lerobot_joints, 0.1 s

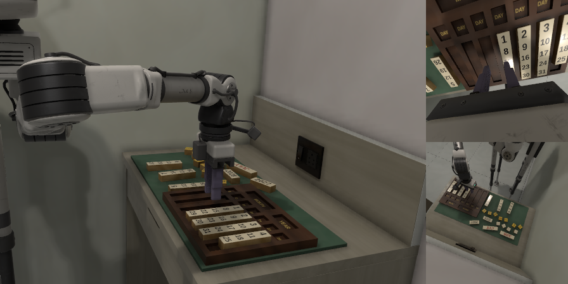R joints 93 108 -84 128 107 -84 35, 573 -169 74, 1 0 -100, -1 -100 0, 30. Torso joints 520. Camera 240 -971 437, 36 89 -28, 93 -36 5
{"j1.pos": 93.2, "j2.pos": 107.7, "j3.pos": -84.1, "j4.pos": 127.6, "j5.pos": 107.2, "j6.pos": -83.5, "j7.pos": 35.2, "grip.pos": 27, "t1.pos": 519.5}

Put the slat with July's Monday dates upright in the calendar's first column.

{"j1.pos": 86.7, "j2.pos": 107.0, "j3.pos": -82.5, "j4.pos": 132.0, "j5.pos": 107.6, "j6.pos": -84.3, "j7.pos": 46.7, "grip.pos": 27, "t1.pos": 519.6}
